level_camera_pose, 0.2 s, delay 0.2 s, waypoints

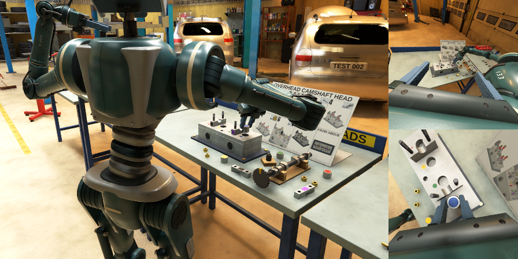R 221 422 1188, -14 90 42, 95 0 32, 28. L -330 23 1158, 94 31 16, 17 0 -99, 110. Base. Camera 554, 0 35 94, 100 1 0
R555605547486590542595500532028 L418506539594531516517500401110 B500500500

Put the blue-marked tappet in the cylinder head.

R555607547486590542595500531018 L418505539
